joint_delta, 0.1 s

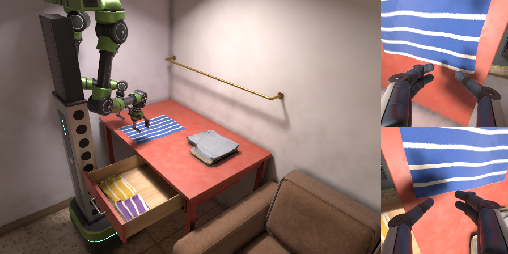R joints -22 -27 112 8 -103 24, 274 -144 883, 34 -1 -94, 94 -2 34, 40, tips 0 -29 145, 12 28 147, -12 28 147. L joints -34 -23 110 11 -103 33, 279 94 883, 34 -1 -94, -94 2 -34, 40, tips 0 29 145, 12 -28 147, -12 -28 147. Torso joints 792. Base. Camera -534 -1519 1747, 59 65 -47, 76 -65 4

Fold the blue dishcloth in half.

R512511494495494489499t500500500i500500500m500500500 L509511493496494492499t500500500i500500500m500500500 B500500500
